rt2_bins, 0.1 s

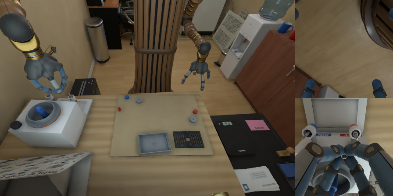R 571 -516 1004, 0 0 -100, 73 68 0, 8, tips 0 -13 178, 14 0 179, 0 15 179, -14 0 179. L 201 322 752, 0 11 -99, 20 -97 -10, 195, tips 0 110 179, 110 0 179, 0 -110 179, -110 0 179. Base. Camera 1036 -111 1492, -65 4 -76, 1 100 4

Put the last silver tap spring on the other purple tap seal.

0 124 111 128 128 128 128 255 128 128 128 128 128 128 128 128 128 128 128 128 128 128 128 128 128 128 0 128 128 128 128 128 128 128 128 128 128 128 128 128 128 128
